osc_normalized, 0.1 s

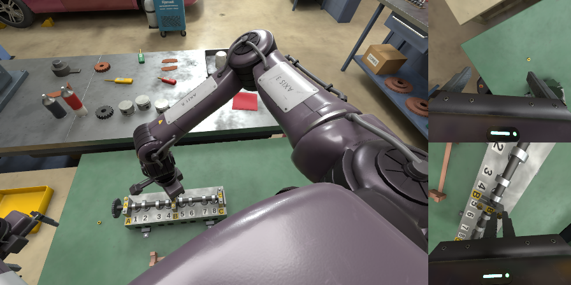R 404 -80 140, 0 -1 -100, 100 5 0, 9. L 479 306 182, 0 0 -100, 50 -87 0, 110. Base. Head -36 54. Camera 116 -42 790, 47 -35 -81, -59 -81 0

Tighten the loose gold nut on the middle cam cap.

[-0.002, -0.001, 0.000, 0.009, -0.010, -0.321, 0.99, 0.000, 0.000, 0.000, 0.000, 0.000, 0.000, -1.00, 0.000, 0.000, 0.000, 0.000, 0.000]
